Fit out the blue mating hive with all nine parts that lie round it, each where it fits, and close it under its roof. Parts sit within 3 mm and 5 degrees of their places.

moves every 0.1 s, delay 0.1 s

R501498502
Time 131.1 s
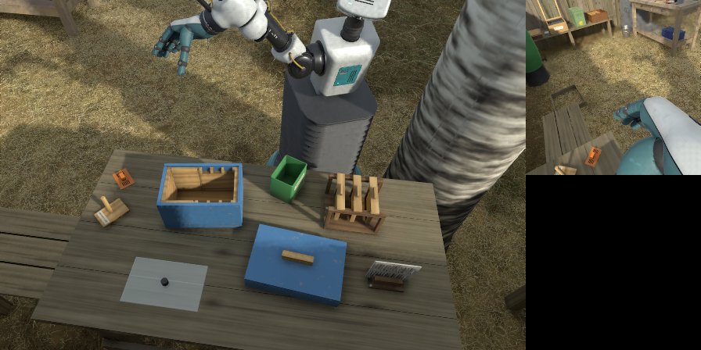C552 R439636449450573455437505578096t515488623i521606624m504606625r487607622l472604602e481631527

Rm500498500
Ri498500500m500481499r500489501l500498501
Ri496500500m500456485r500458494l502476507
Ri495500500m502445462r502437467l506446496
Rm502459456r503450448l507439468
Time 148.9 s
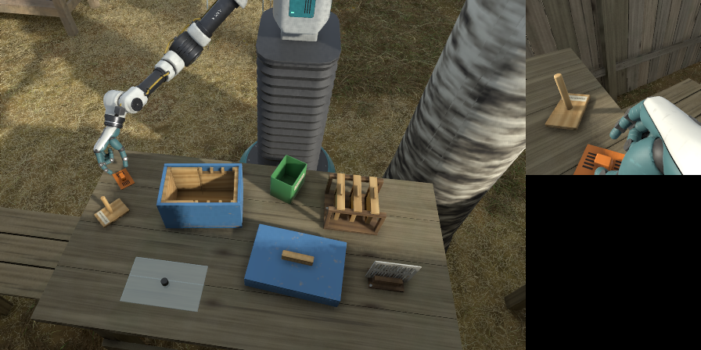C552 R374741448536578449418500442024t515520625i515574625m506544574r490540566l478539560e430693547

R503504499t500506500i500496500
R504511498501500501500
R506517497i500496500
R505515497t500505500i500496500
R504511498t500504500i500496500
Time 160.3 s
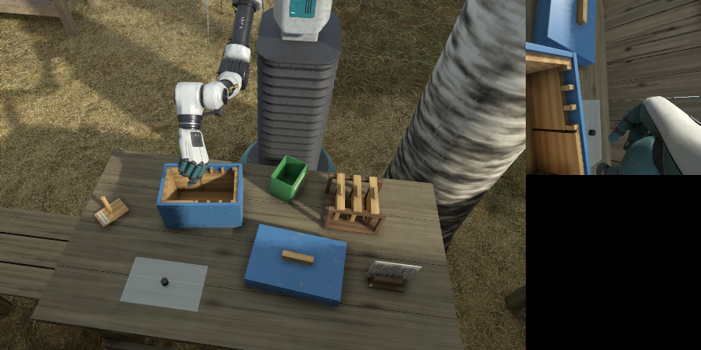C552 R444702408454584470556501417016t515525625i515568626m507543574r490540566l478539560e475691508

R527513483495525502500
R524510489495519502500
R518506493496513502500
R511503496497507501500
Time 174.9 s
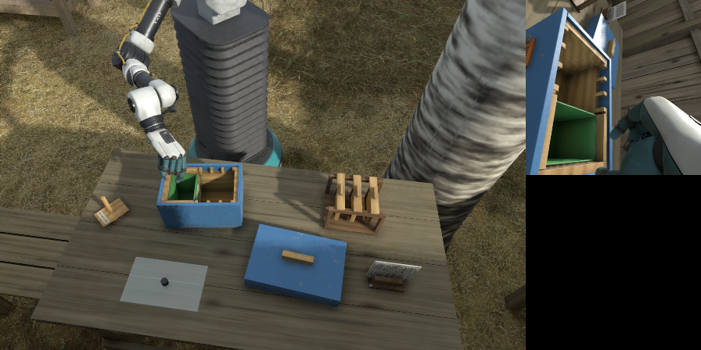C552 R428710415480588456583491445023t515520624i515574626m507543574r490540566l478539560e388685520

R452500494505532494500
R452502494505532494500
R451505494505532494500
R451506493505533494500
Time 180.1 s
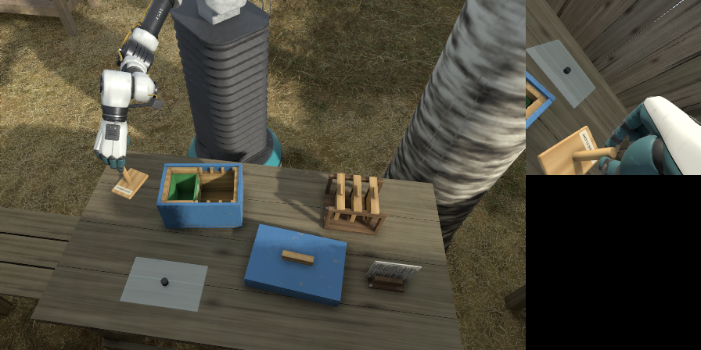C552 R402694412479598499507500400003t515532624i516556626m507545563r490542556l478541551e395677510

R558486508500480500500
R557493508500480499500
R552501507500481499500
R545507506500482500500
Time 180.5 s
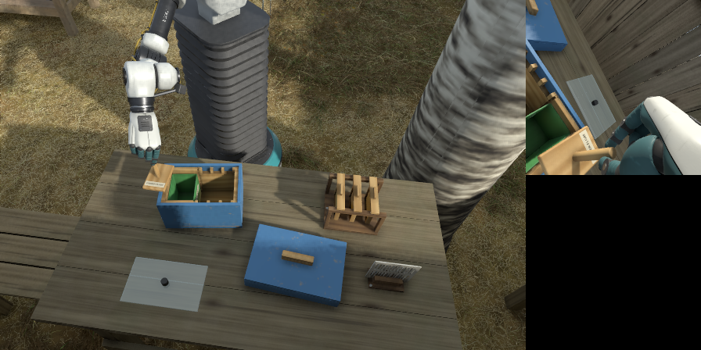C552 R424690414480598493533500405003t515532624i516556626m507545563r490542556l478541551e406680508

R533510505500486500500
R520510504500490500500
R510507503
R503503503500498500500
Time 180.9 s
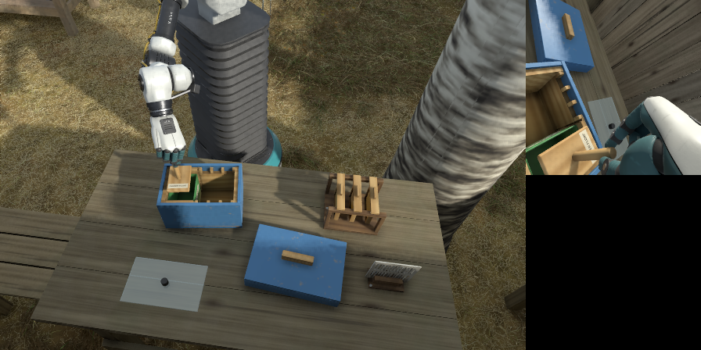C552 R436694415481598490549500413003t515532624i516556626m507545563r490542556l478541551e413683508

hold
hold
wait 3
R500498501
R500498500
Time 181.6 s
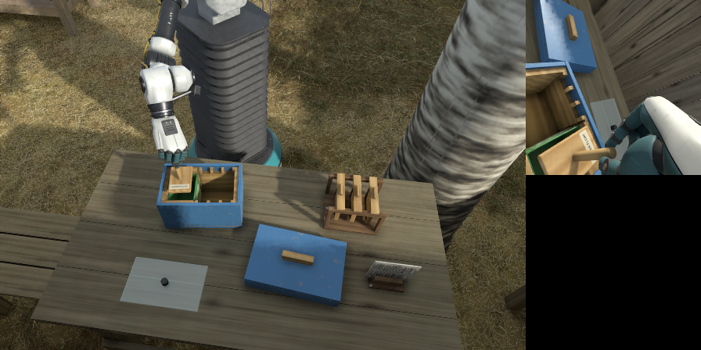C552 R436695416481598490549500413003t515532624i516556626m507545563r490542556l478541551e413684508

hold
hold
hold
R500504502500501500500
R501510501500502500500
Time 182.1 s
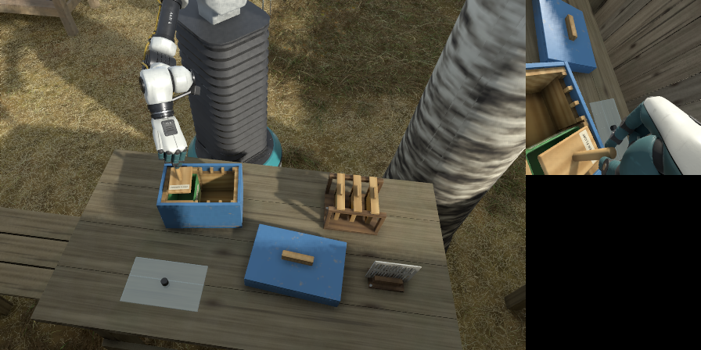C552 R436695415481598490549500413003t515532624i516556626m507545563r490542556l478541551e413684508

R501515501500503501500
R501514500499503501500
R501513501
R500512501
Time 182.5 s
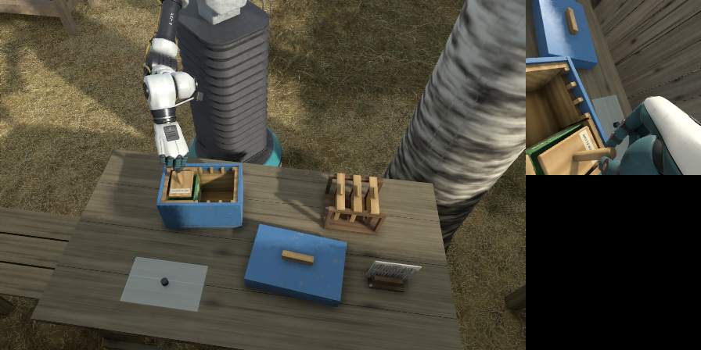C552 R436701415480598491546501411003t515532624i516556626m507545563r490542556l478541551e414686510

R500513502
R500516502
R500524502
R500532501
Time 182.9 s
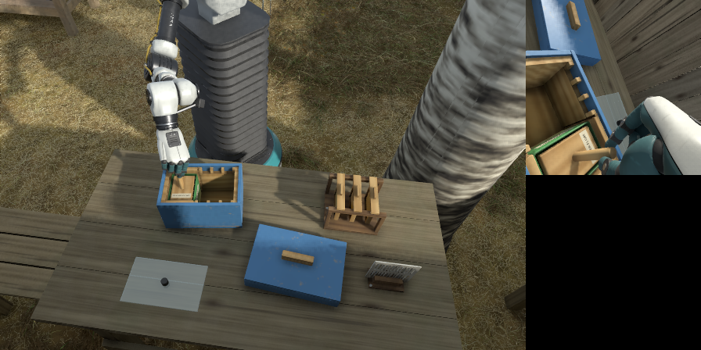C552 R436707415480598490546500411003t515532624i516556626m507545563r490542556l478541551e413689511

R500537501
R500536502
R500531502t503512497r499501500l500501500
R501524502
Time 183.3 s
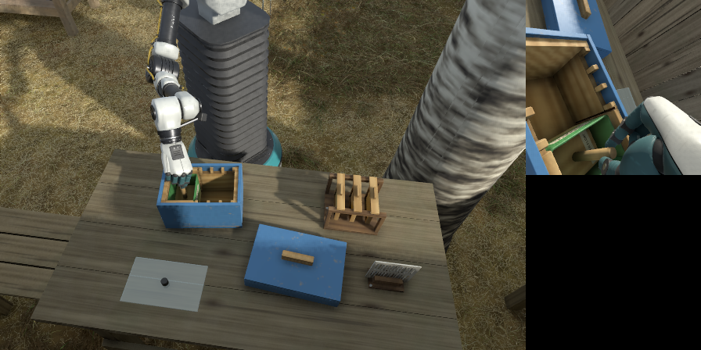C552 R436721415480598490546501411003t515532624i516556626m507545563r490542556l478541551e413693515

R501515502
R500507502
R500501501
hold
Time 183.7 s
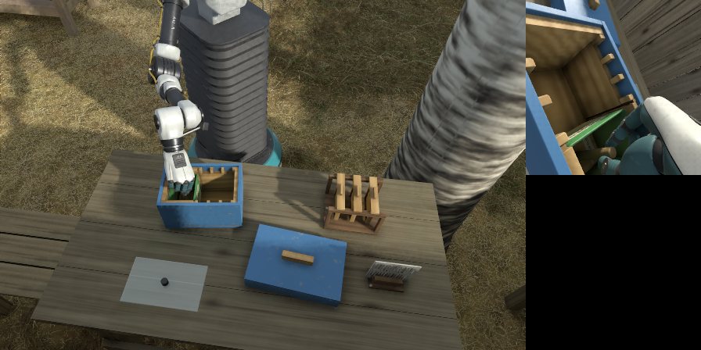C552 R436728415480598490546500411003t516533624i516557626m507545563r490543556l478542551e414695516

hold
Rt501508498i501491497
Rt500503499i500497499
Rt500499500i500501500
Rt500497500i500503500
Rt501495500i500505500
Rt500493500i499510499m500498503r500498503l501498503
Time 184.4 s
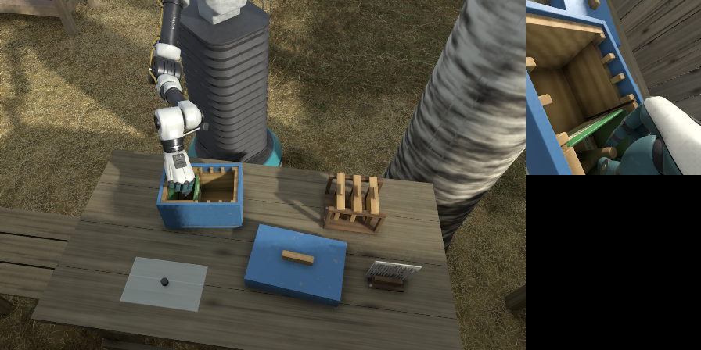C552 R436729415480598490546500411006t516531625i516558626m507545563r490543556l478542551e414695516

Rt499497500i499507500m500497505r500498506l501497505
Rt499500500i499504500m500500506r500500505l500499503
R500495502t499500500i500503500m500500504r500500503l500499505
R500492502500501500500r500500502
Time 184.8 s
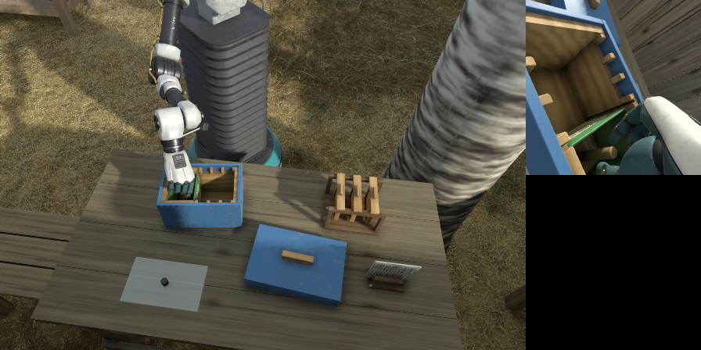C552 R436729415480598490546500411014t515526625i515567626m507543568r490541561l478540555e414695516

R503484501501502498500i500501500m500500502r500500502l501499504
R508475500501505495500m500500502r500500502l501500502
R516468499501509491500r500500502
R525465499502514487500m499500502
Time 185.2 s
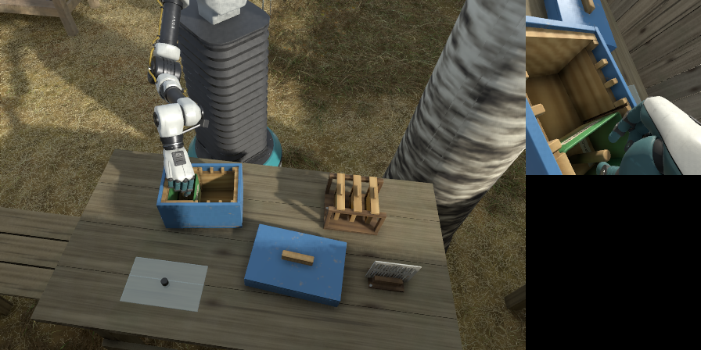C552 R437725415482598491544500410015t515526625i515569626m507543570r490541563l478539559e415694515

R535468498503518483500m499500502r500499501
R543474497504522481500m500500502r500499501
R546481496504522480500m500501502
R545485496503520482500r500500501
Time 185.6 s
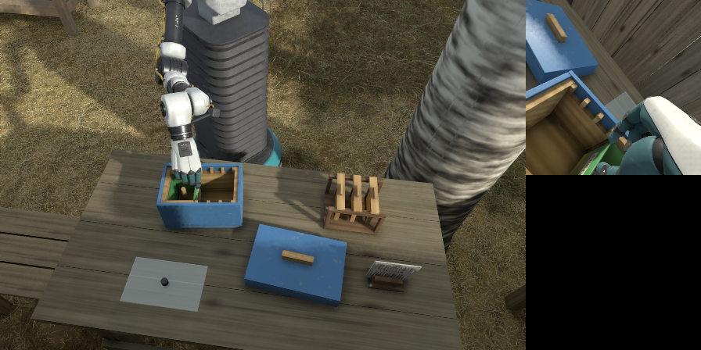C552 R448713414499600496525496403015t515526625i515569626m506543572r490541565l479539559e423691512

R537489497502515486500
R526493499501510490500
R514495500500506494500
R506497501
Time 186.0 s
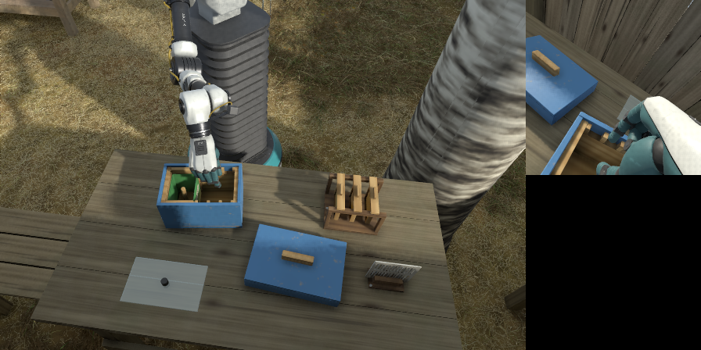C552 R465709412521598498500498400016t515526625i515569626m506544574r490540566l479539559e435689510

hold
hold
hold
B501500500
B504502500
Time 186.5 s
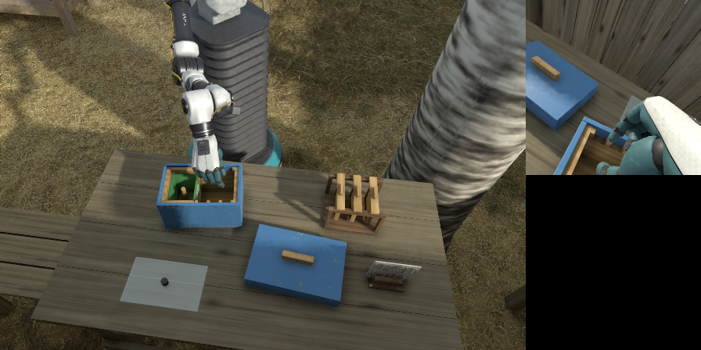C552 R468708411524597497496498400016t515526625i515569626m506544574r490540566l479539559e436689511

B509503500
B515505501
B520507501
B524508501
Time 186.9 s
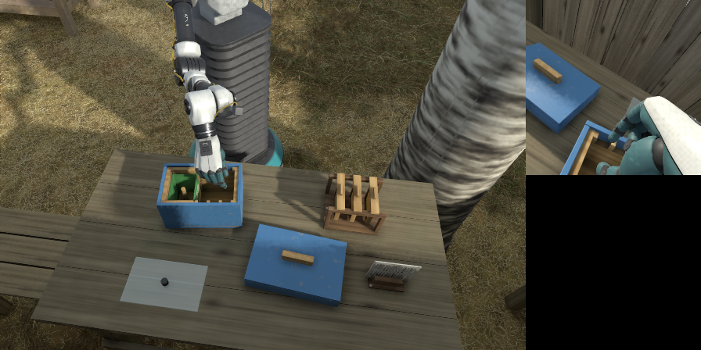C552 R471708410524597497497497400016t515526625i515569626m506544574r490540566l479539559e439689509

B529509501
R500498501 B533511501
B536513501
B539514501
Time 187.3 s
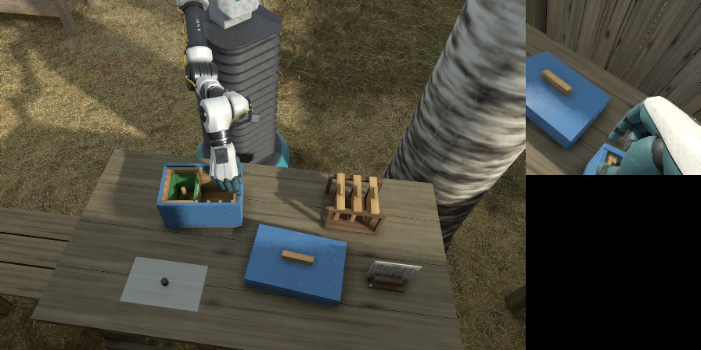C552 R482708403524597497497497400016t515526625i515569626m506544574r490540566l479539559e450689502

B542514502
B545515502
B547516502
B549517502
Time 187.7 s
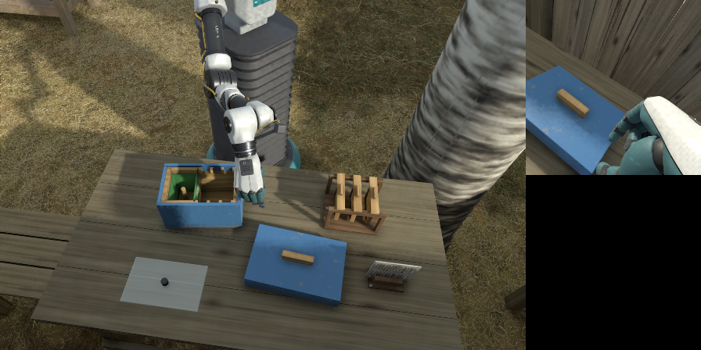C552 R499708393524597497497498400016t515526625i515569626m506544574r490540566l479539559e467689492

B550517502
B550517502
B550516501
B550516502
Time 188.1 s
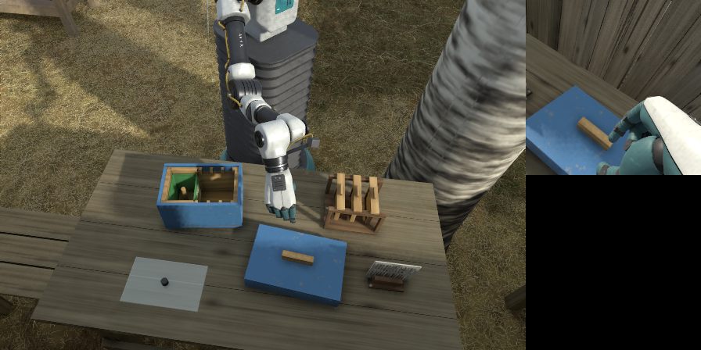C552 R517708382524597497498498400016t515526625i515569626m506544574r490540566l479539559e486689479

B548516502
B547517502
B545516501
B544515501
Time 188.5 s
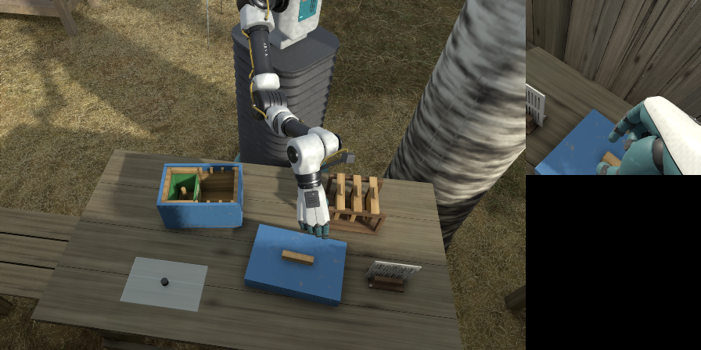C552 R537708370524597497498498400016t515526625i515569626m506544574r490540566l479539559e505689468

B541514502
B537512502
B534511501
B530510501
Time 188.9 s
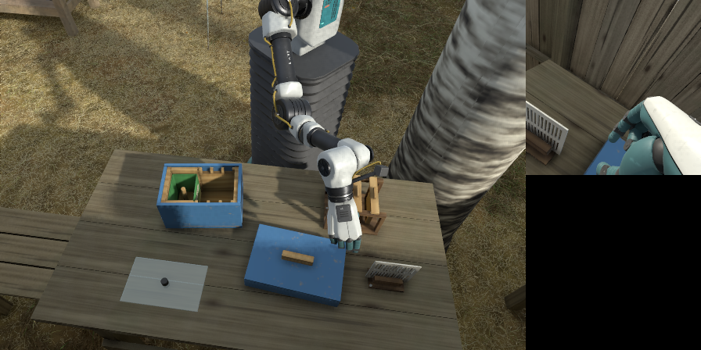C552 R556708359524597497499498400016t515526625i515569626m506544574r490540566l479539559e521689458

B525509501
B521507501
B516505500
B511504500
